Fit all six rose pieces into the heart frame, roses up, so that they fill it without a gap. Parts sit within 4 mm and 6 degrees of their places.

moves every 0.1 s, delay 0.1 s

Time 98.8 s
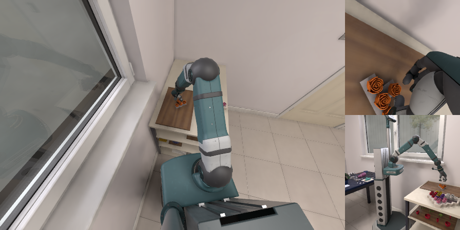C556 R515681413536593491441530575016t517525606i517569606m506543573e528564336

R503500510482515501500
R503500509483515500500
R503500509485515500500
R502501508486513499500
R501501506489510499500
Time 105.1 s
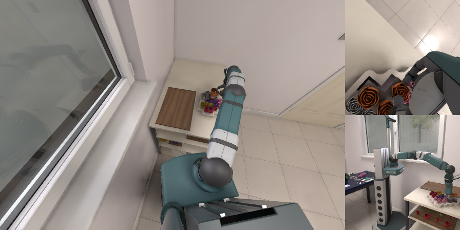C556 R599681430441580514578560481013t517527607i517565608m507545563e573599345

R500513500
R500514500
R500513500
R500513500
R500511500
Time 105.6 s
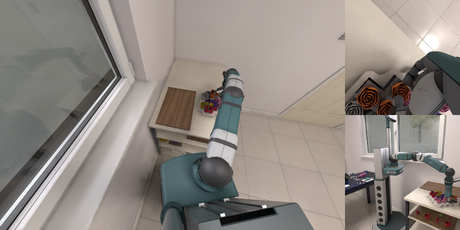C556 R599688430442580515577560480013t517527607i517565608m507545563e573604346

R500509500
R500507500
R500505500
R500504500
R500503500
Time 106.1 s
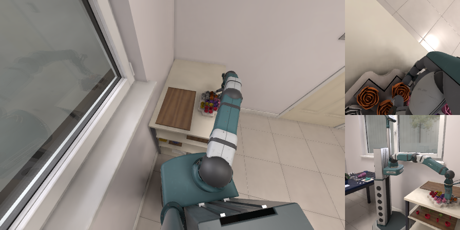C556 R599691430442580515577560480013t517527607i517565608m507545563e573606346

R500503500
hold
hold
hold
Rt500504498i501495498
Rt500499500i500499500
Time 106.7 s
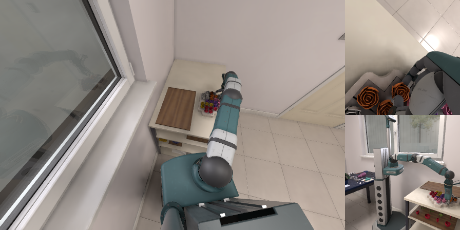C556 R599692430442580515577560480013t517527607i517565608m507545563e573607346

Rt500498500i500502500
Rt499495501i499505500
Rt499493501i499509500m500499503
Rt500496499i499510500m500499506
Ri499510500m500499507
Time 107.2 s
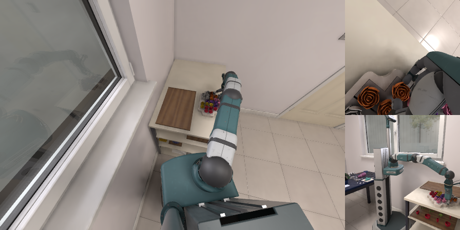C556 R599692430442580515577560480021t516521608i517569607m507544565e573607346

Rt500500499m500500506
Ri499506501m500500505
R500501499
R500500498
R500498498i498504502
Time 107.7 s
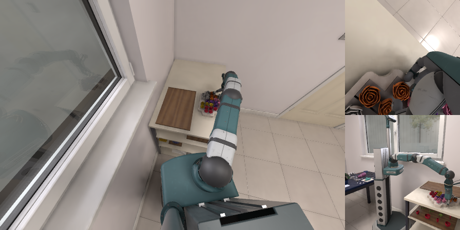C556 R599692430442580515578560481024t517520607i517574607m507544574e573607346

R500494498
R501489499500501500500
R500480498i499500501
R499469498500500500500i500496500
R493460491500495500500i501496499
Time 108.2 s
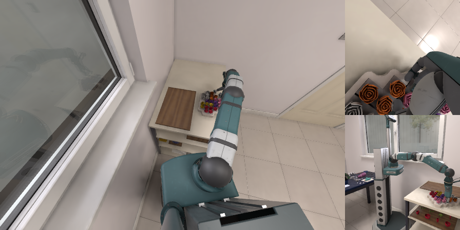C556 R599684430442580515577560480025t517520607i516577609m507544574e572599345

R483455477501489499500i501497499
R473452464502483499500i500498499
R466449453503478498500
R463449448503476498500
R462453446502475498500
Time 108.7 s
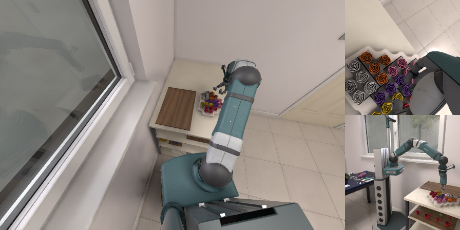C556 R586660411442581502581558507023t516520607i516573608m507544574e564561330

R467461452501477498500
R475472465501483498500
R485483479500489499500
R494492491
R498498498
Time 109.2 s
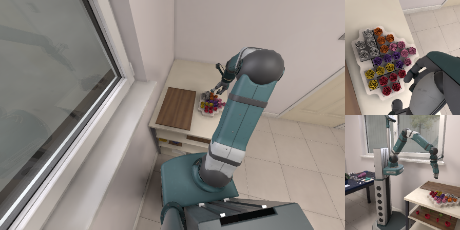C556 R575647395445583489578555529023t516520607i516573608m507544574e556546315

hold
hold
hold
hold
hold
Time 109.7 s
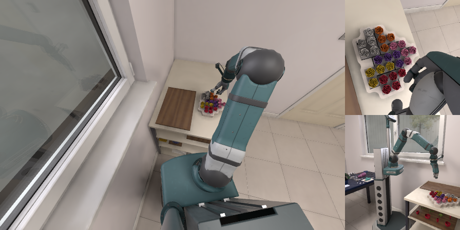C556 R575647394445583488578556529023t516520607i516573608m507544574e556546315

hold
hold
hold
hold
hold
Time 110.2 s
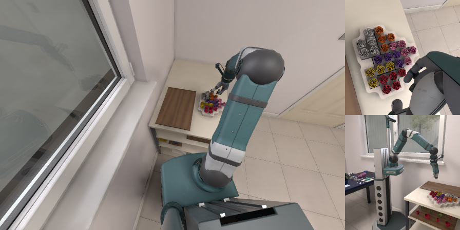C556 R575647394445583488578556529023t516520607i516573608m507544574e556546315

done
